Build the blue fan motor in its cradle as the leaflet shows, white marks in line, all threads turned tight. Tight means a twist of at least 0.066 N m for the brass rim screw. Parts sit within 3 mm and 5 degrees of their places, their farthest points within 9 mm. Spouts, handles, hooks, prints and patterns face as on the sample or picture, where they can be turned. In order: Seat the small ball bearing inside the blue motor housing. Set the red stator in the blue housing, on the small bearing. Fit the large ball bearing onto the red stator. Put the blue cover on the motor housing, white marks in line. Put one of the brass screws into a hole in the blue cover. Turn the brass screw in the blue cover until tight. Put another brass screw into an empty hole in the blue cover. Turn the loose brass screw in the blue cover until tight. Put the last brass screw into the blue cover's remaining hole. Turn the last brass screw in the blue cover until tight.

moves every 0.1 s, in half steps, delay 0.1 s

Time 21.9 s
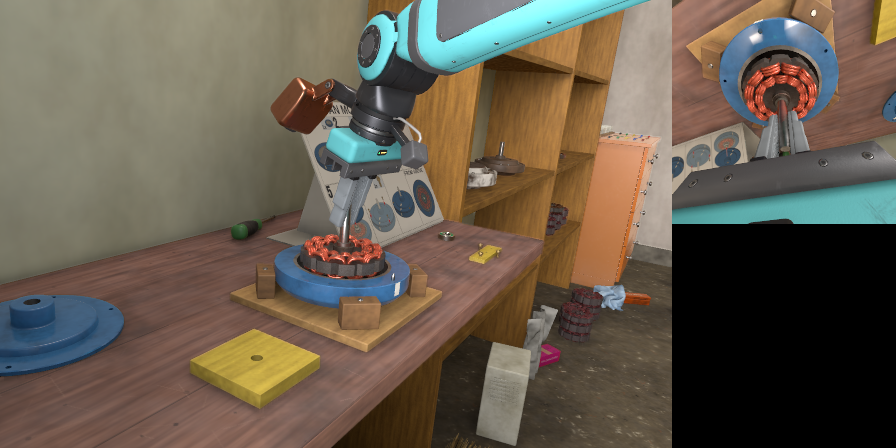C515 R503549422478595521431500428013

R502516496
R500514497
R499516498
R498524501
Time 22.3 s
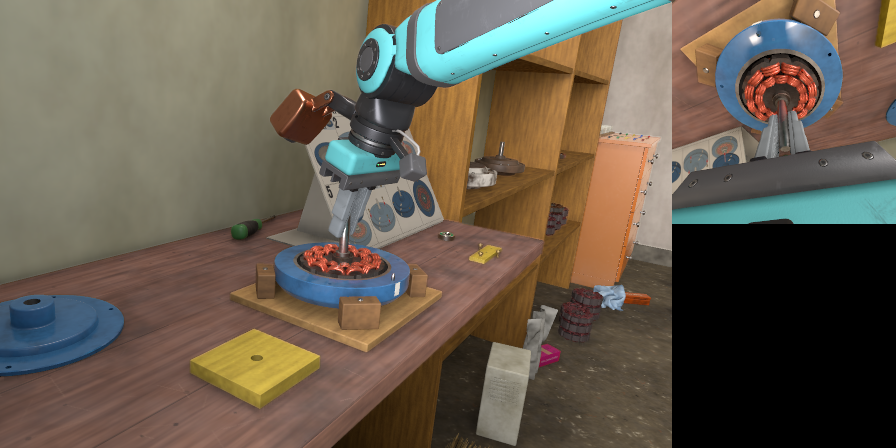C515 R503552421478595521431500428013

R498528501
R497532503
R497534503
R497536503
hold
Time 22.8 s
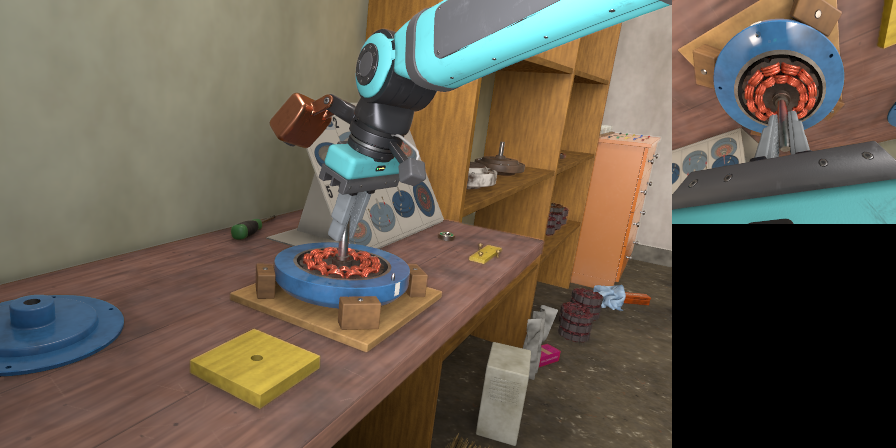C515 R503553421478595521431500428013

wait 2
R498520501
R500508500
R502500499
R502500499500500500537
hold
R502498499
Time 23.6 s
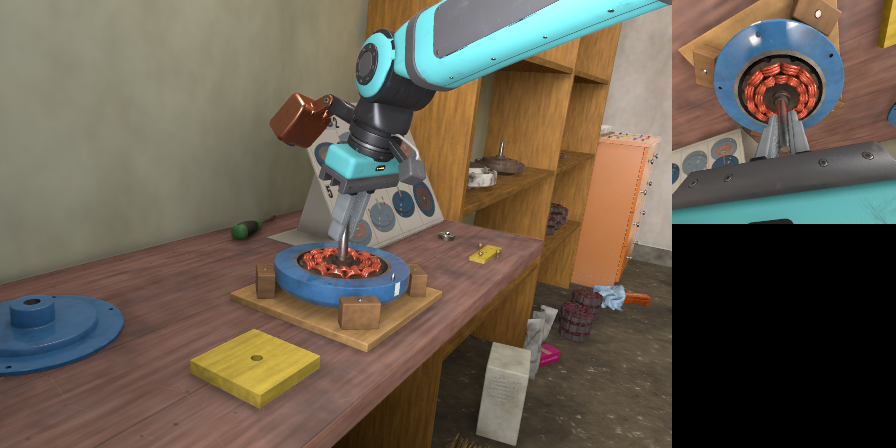C515 R503553421478595521431500428013

hold
hold
hold
hold
R508490491502502499505
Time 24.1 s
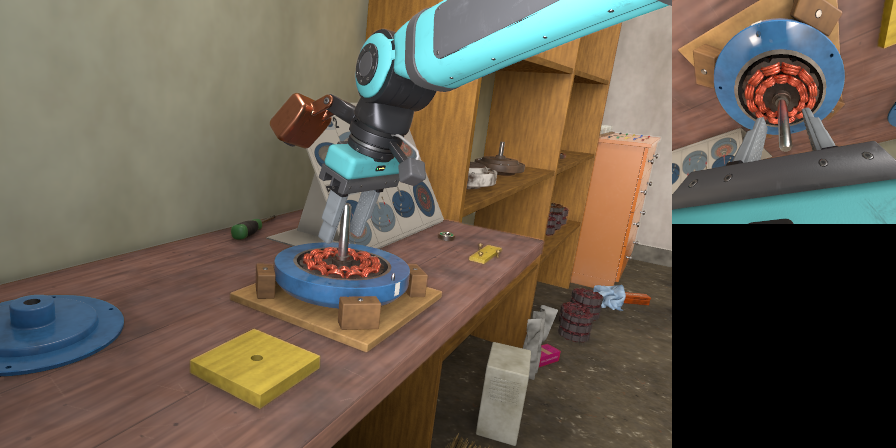C515 R503553422478595521431500428050

R520480484502506499500
R544462475505516496500
R569446477506526492500
R594442499509534492500
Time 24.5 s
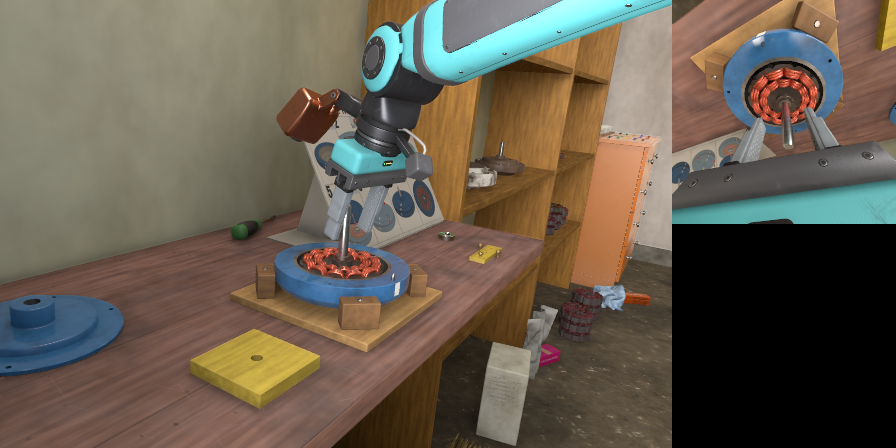C515 R507550419480595523428502431055

R609450530510540491500
R612466569510540493500
R606484597508538494500
R596500617508532496500
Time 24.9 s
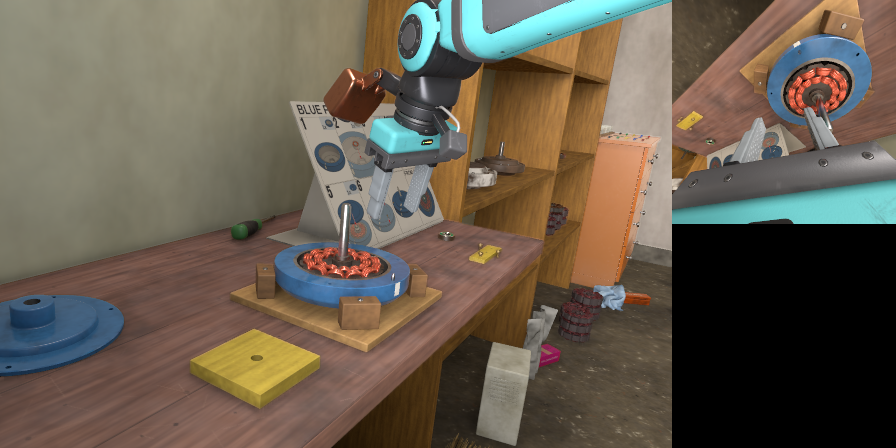C515 R522543424489594531416508447055

R585512628507528497500
R578520633507524497500
R571526637505522499500
R566530639505520498500
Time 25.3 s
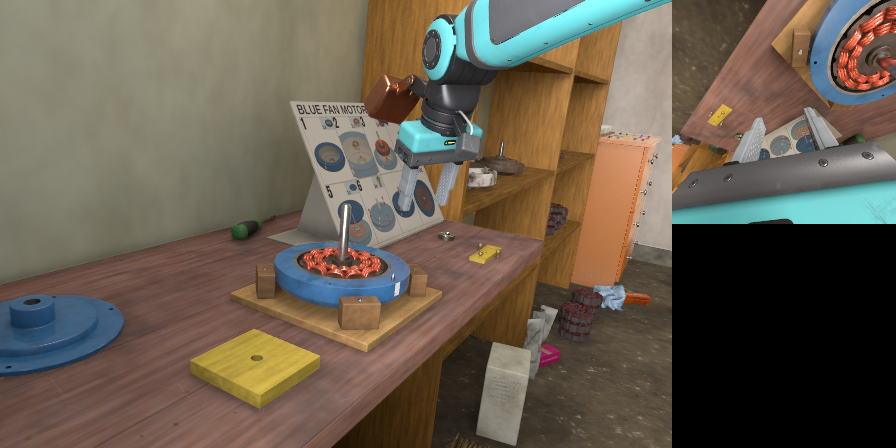C515 R535545443495594535409510461055

R562532639504518502500
R560532639504516502500
R559534638503516504500
R559534638502514505500
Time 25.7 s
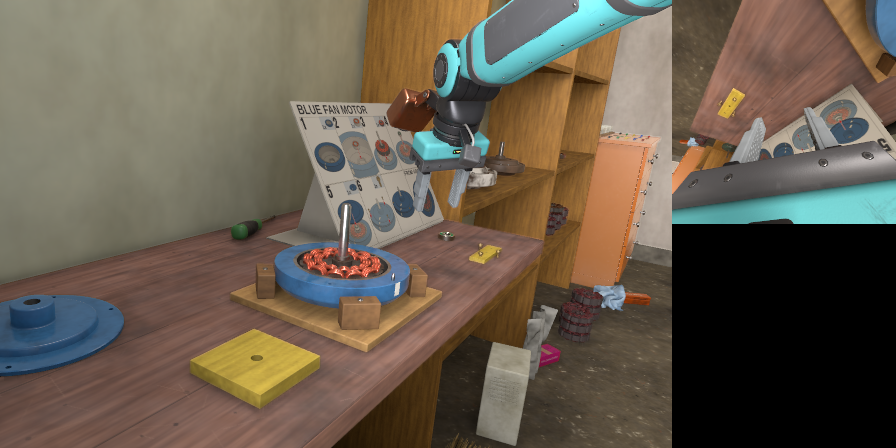C515 R545550465498593536405509470055

R558536637500516504500
R558536637500516506500
R556538636502518507500
R553538628502520507500
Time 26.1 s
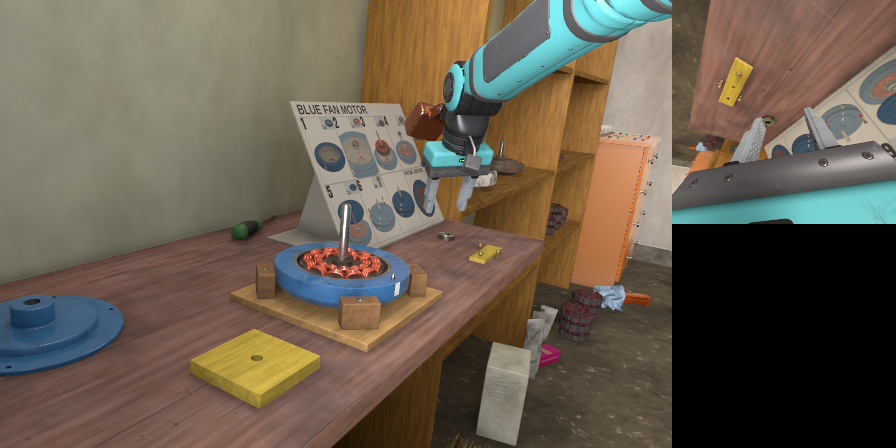C515 R553556486498593536403506478055

R549536615501524509500
R539532589502524509500
R526524558502522509500
R514514530501516506500
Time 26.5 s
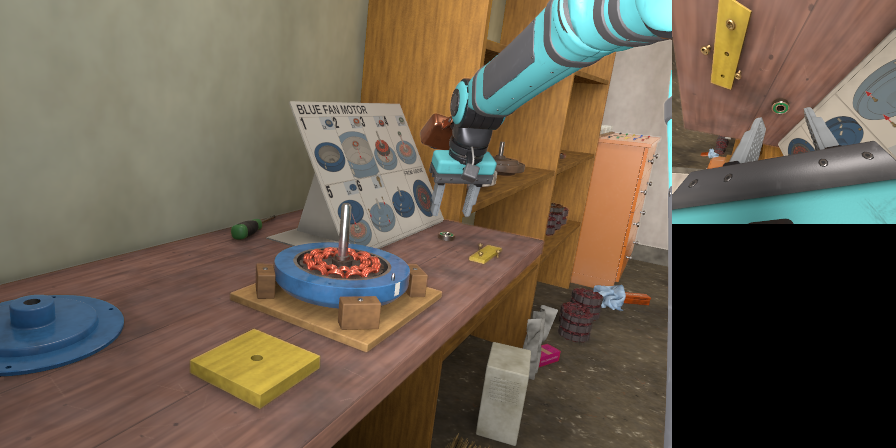C515 R560561502498593536401502488055

hold
hold
R502498500
hold
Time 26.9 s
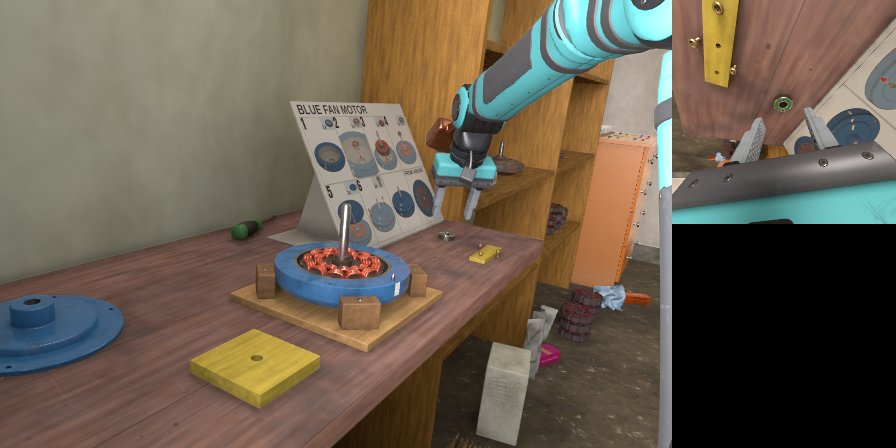C515 R562563506498593537400500495055

R500498498
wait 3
R499496496
hold
hold
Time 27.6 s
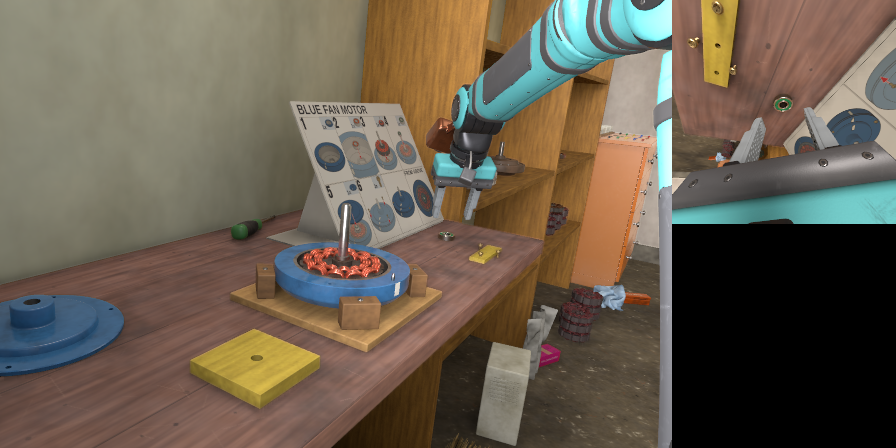C515 R561564506498593537400500495055

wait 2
R502510502
R501524508
R502542514
R501552520
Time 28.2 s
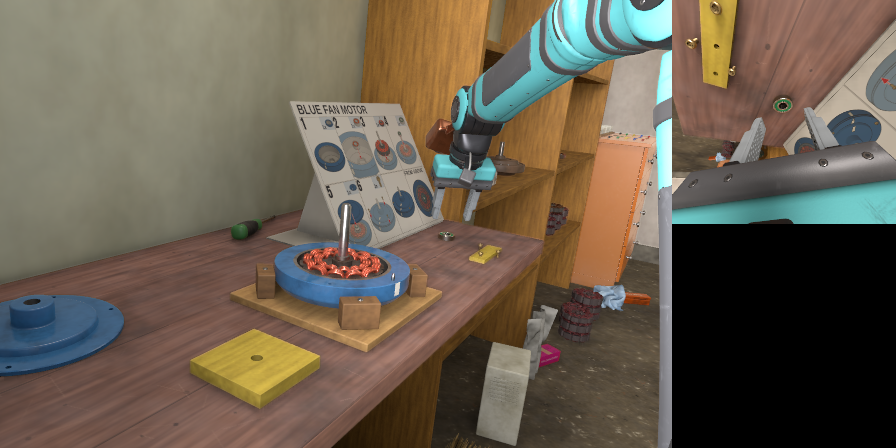C515 R561565507498593537400500495055

R501552518
R500544516
R500528510
hold
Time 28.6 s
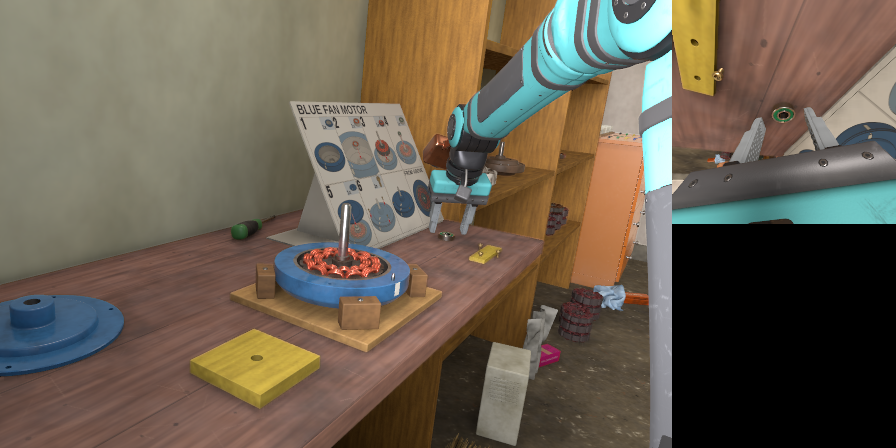C515 R561573510498593537400500495055

hold
hold
hold
hold
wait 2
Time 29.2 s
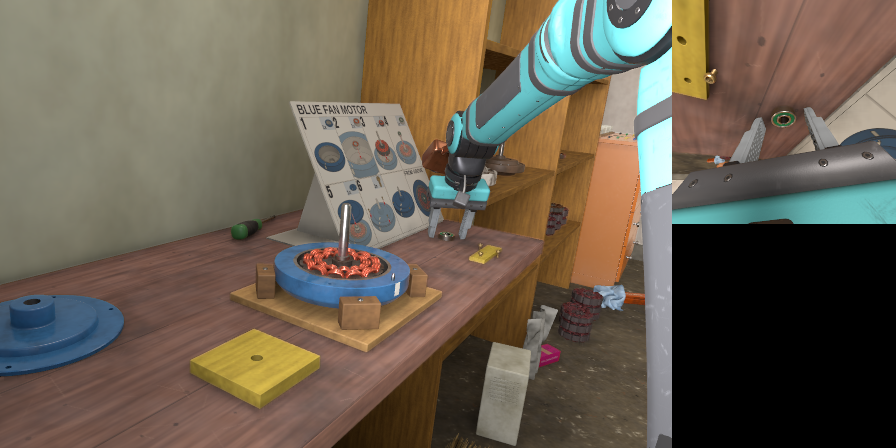C515 R561575511498593537400500495055

R500496500
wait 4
R501496496500500500460
R501496496500500500460
R500496498500500500460
R500496498502500500468
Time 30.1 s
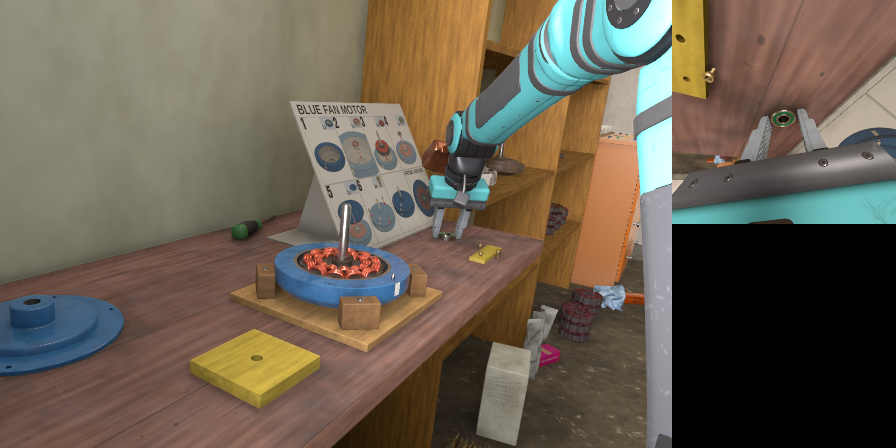C515 R561575511498593537400500495037

hold
hold
R499492496500498500500
R496482489500494500500
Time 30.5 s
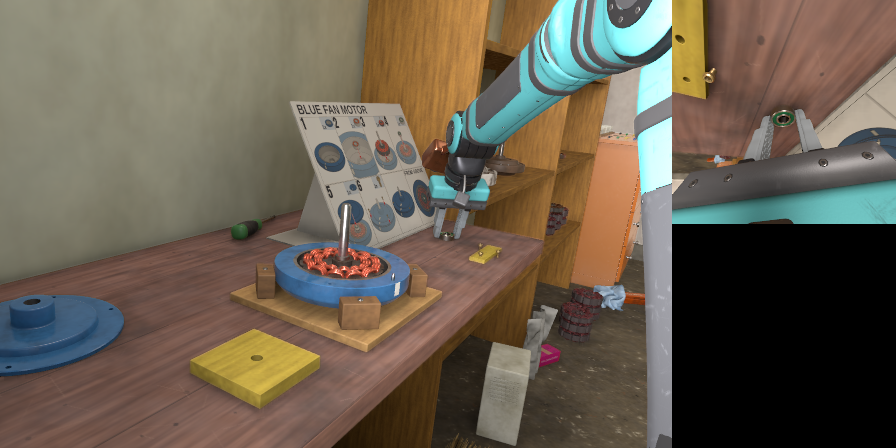C515 R561575511498593537400500495031

R486470474500488500500
R470456450500484500500
R454444427500480500500
R440438406500482500500
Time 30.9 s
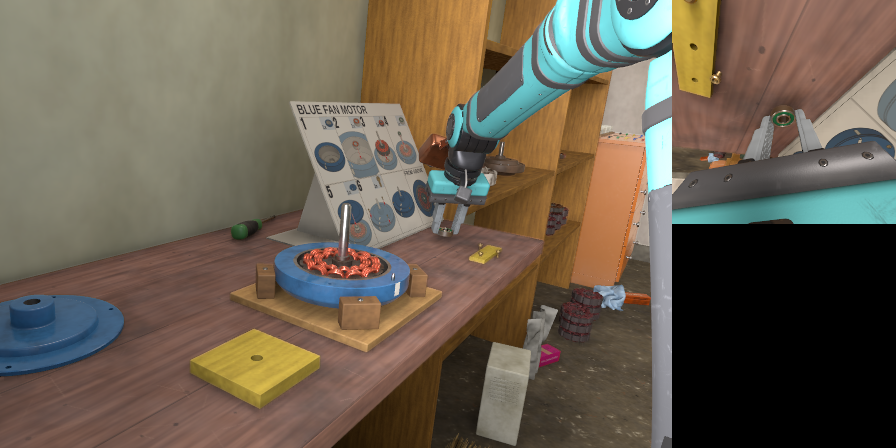C515 R559571507496593537401500489031

R433436392500482500500
R428438386500484500500
R427440382500486500500
R426442381500488500500
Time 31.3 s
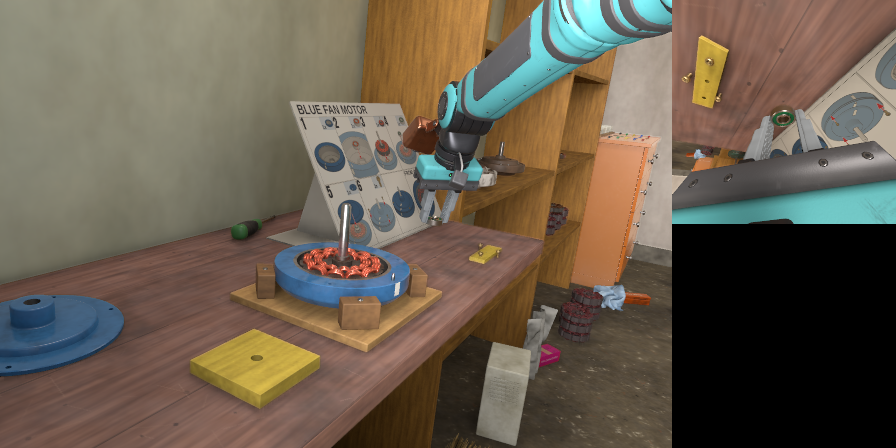C515 R549562491493593537402500480031

R425444381499488502500
R427444382499490502500
R427446380499490502500
R426444380498490499500
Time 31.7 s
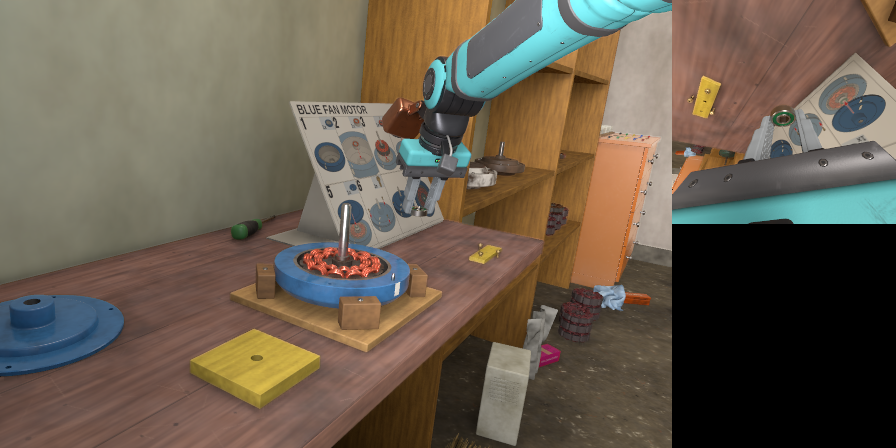C515 R537554473490593536403500474031

R424446380500488500500
R425446381500488500500
R427448380499488502500
R427446380499488502500
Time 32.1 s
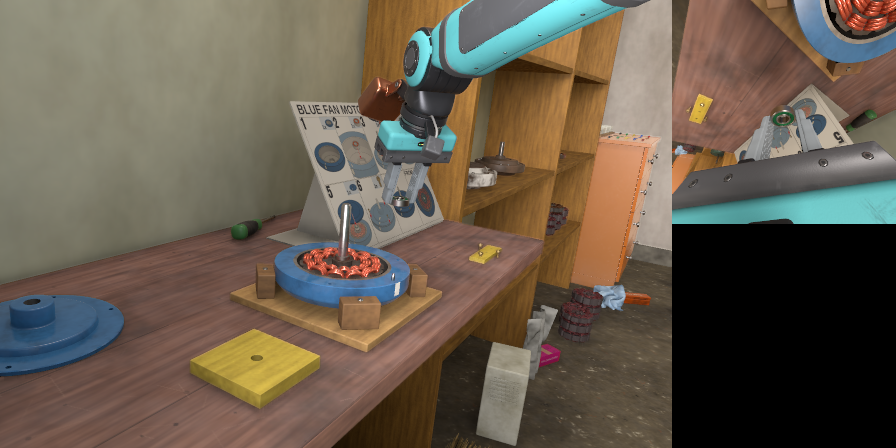C515 R525546455489593536405501468031

R425448377497488501500
R423448379499486502500
R425454382499484502500
R431458390500482500500
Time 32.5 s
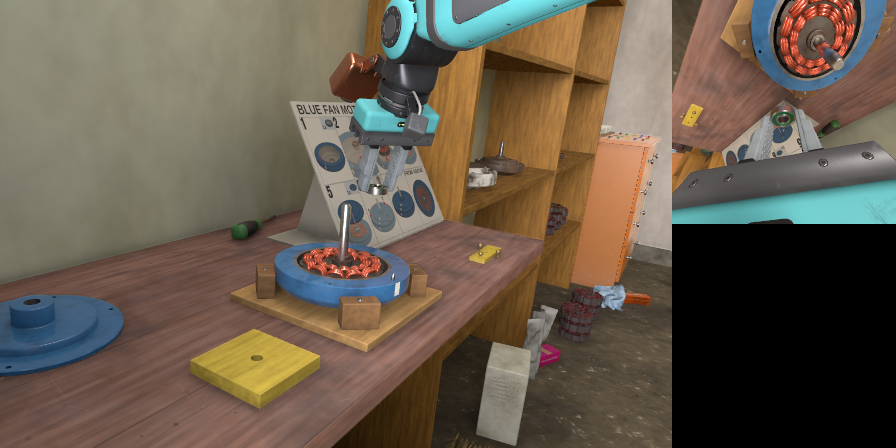C515 R515539439487593535407500463031

R443468405500482500500
R458480429500482500500
R472492454499484502500
hold
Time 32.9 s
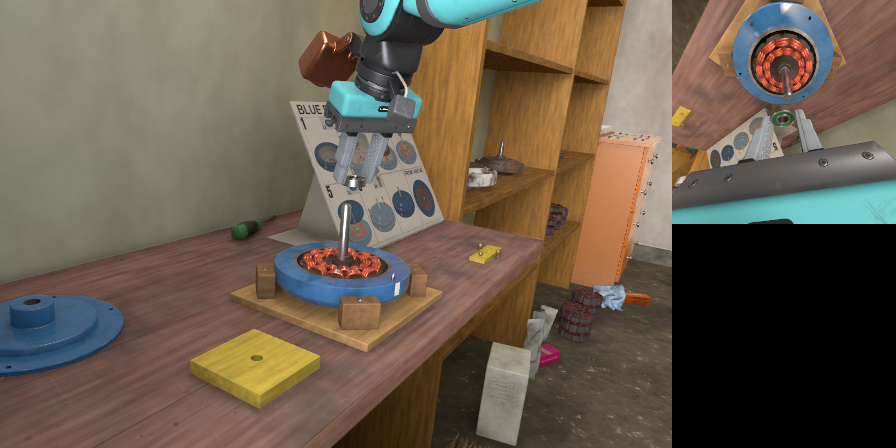C515 R505534423483593534411501454031

hold
hold
hold
hold
R501510498
